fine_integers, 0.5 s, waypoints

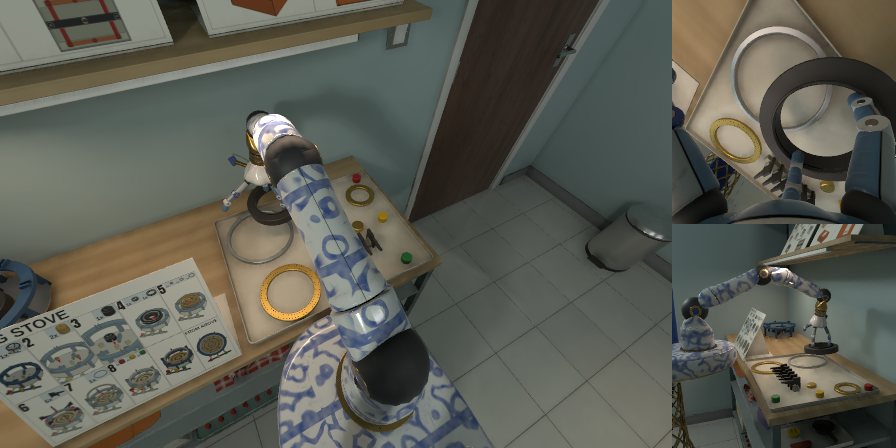R 657 55 932, -7 25 -97, 20 -95 -26, 142, tips 0 -109 127, 57 57 146, -55 57 146. Base. Camera 9 117 1600, 55 -28 -79, -46 -89 0
65721,5478,93208,-28673,-2965,643,14210,0,-10884,12722,5676,5681,14618,-5468,5717,14622,0,0,0

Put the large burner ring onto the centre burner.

65847,12215,96444,-28099,-6486,1160,14210,0,-10898,12708,12389,5988,8711,-12457,5910,8724,0,-2,0
